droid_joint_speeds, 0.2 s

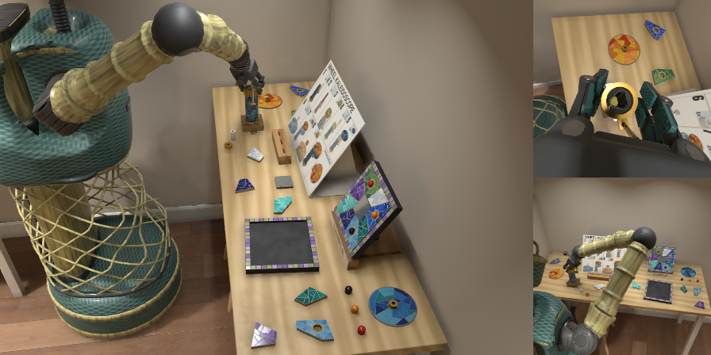R joints 131 24 54 122 -79 -25 -157, 623 123 949, 22 53 -82, 92 -39 0, 55. Torso joints 523. Camera 607 -1490 1808, 3 78 -62, 100 -4 0

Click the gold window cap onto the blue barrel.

[-0.03, 0.02, 0.03, -0.01, 0.05, -0.03, -0.10, 0.40, 0.000]
